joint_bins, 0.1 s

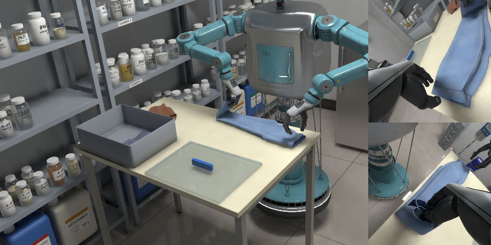R joints 85 38 -94 118 78 -72 -9, 371 -121 85, -1 -42 -91, 1 91 -42, 0, tips 15 43 122, 21 56 125, 4 53 124. L joints 71 72 -84 113 74 -38 0, 457 273 74, 0 0 -100, -73 68 0, 39, tips 15 -20 124, 21 -74 125, 4 -74 126. Torso joints 300. Base. Camera 1941 1020 953, -66 -61 -44, -63 76 -12

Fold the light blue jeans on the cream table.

128 121 126 124 126 125 132 0 128 128 128 128 128 128 128 128 128 128 127 129 122 147 127 101 110 128 128 128 128 128 128 128 127 128 128 128 128 128
